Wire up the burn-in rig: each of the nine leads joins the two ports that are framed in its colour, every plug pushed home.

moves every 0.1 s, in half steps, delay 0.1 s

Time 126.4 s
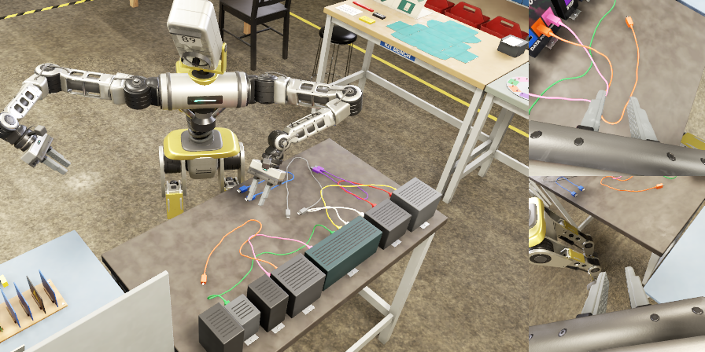C540 R363767559570571500500500400026e335729630 L509790550472582449413500549033e585725612

L430528409504470499500e416504372
L432528409506468498500e405508384
L431528411506468498500e397512399
L433530410506468498500
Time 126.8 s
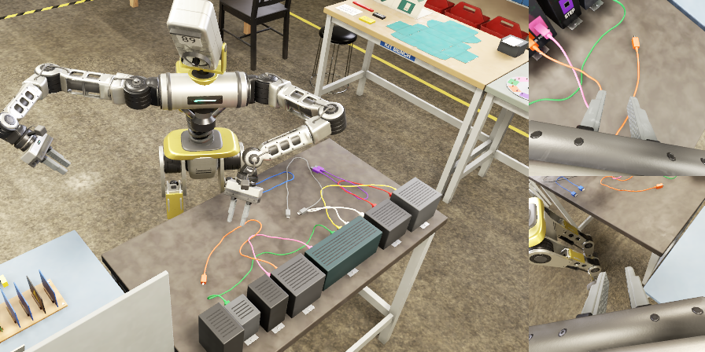C540 R363766559570571500500500400026e335729630 L496795533483584448405500531033e571726592

L433532410506470498500
L433532412506472498500
L442538418504478499500
L453542427502482499500
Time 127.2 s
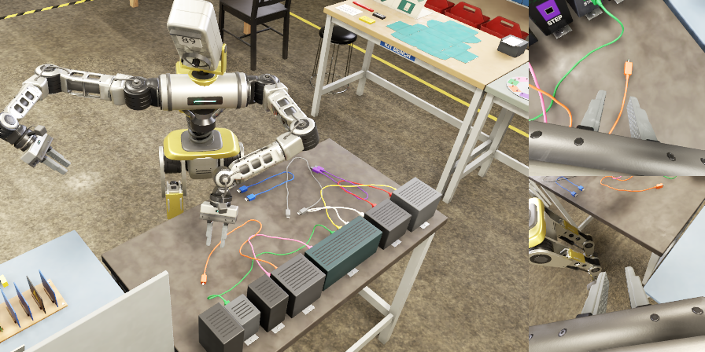C540 R363767559570571500500500400026e335729630 L481802515495586449401500511033e548732576

L470540447501488502500
L486534465500494500500e457524491
L498520482e480510496
L500506494500500500500e496500501
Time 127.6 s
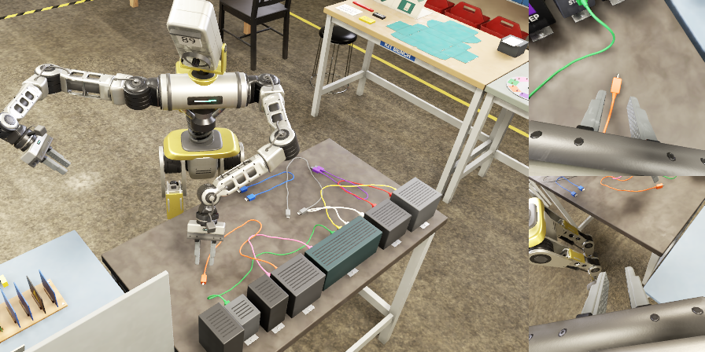C540 R363766559570571500500500400026e335729630 L475810505499587450400500503033e533739572

L502500499
hold
hold
hold
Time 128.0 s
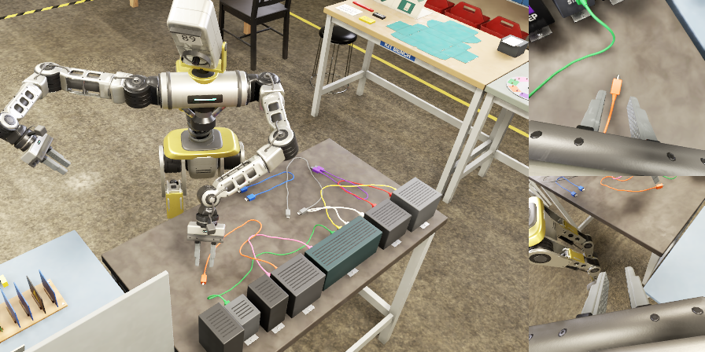C540 R363767559571571500500500400026e335728630 L475811505498587450400500503033e532739572

Re500512500 L501518489500498500500
L502536480
L501542479500498500500
L502530480
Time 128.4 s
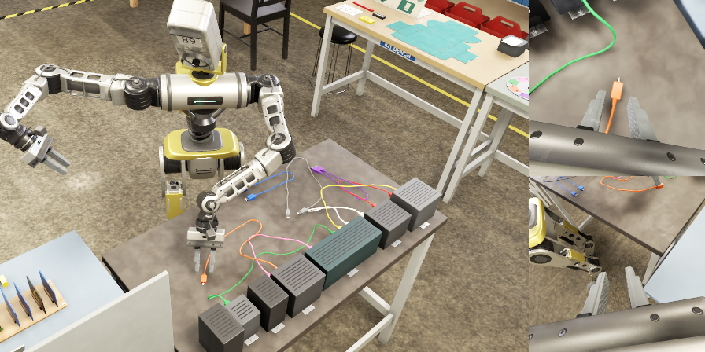C540 R363767559570571500500500400026e335730630 L476815502499587450400500502033e530743572

L500524487
L499516492
L501508496
L499502498
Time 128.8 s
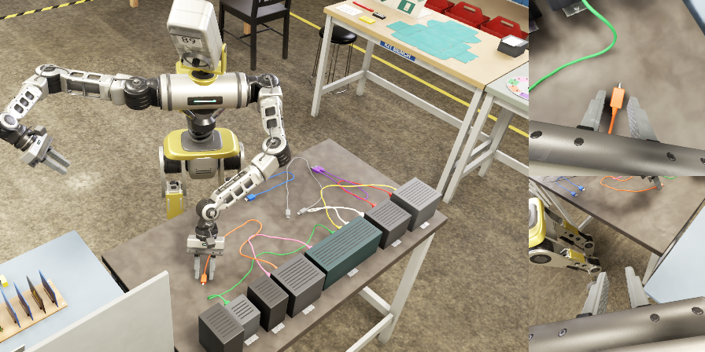C540 R363767559571571500500500400026e335729630 L476820499499587450400500502033e527747572

hold
L500500500500500500467
hold
hold
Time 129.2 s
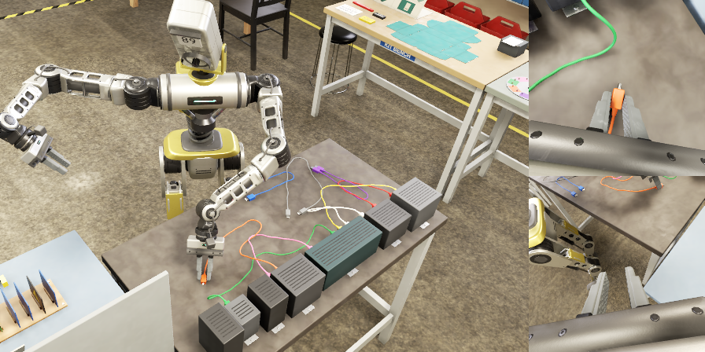C540 R363767559571571500500500400026e335729630 L476820499499587450400500502015e527747572

hold
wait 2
L503478503
L508452506
L526428517500496500500e545448502
